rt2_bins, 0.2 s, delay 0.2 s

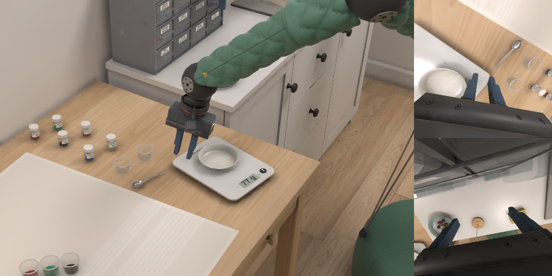R 775 132 960, 0 0 -100, 0 -100 0, 110. L 575 716 817, 15 10 -98, 96 23 17, 23. Camera -172 1881 1856, 41 -70 -58, -85 -52 3

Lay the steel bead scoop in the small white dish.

0 128 128 128 128 128 128 0 140 144 126 123 137 104 201
